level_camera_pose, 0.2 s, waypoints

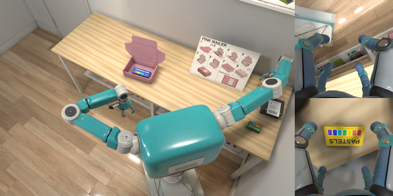R 819 1231 890, 0 100 -1, 32 1 95, 118, tips 0 -66 123, 66 0 123, 0 66 123, -66 0 123. L -199 1187 658, 0 100 0, -95 0 32, 71, tips 0 42 123, 42 0 123, 0 -42 123, -42 0 123. Base. Camera 1322, -4 84 53, 100 5 0
R705808472500600499532501595118t500500500i500500500m500500500r500500500 L450797414500600500405500532071t500500500i500500500m500500500r500500500 B500500500

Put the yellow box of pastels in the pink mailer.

R705817473500600499532501595118i501500500 L450797415500600500405500532072
